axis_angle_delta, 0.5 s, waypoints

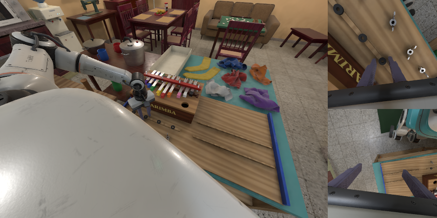R 304 -319 496, 0 0 -100, 0 100 0, 128. L 336 390 33, 0 -1 -100, -98 21 0, 38. Base. Head 42 52. Camera 126 50 586, 46 41 -78, 67 -74 0

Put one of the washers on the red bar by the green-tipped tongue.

right position: 0.1 0.0 0.0
left position: 0.0 0.0 0.6; gripper: 0.0
head: -0.1 0.0
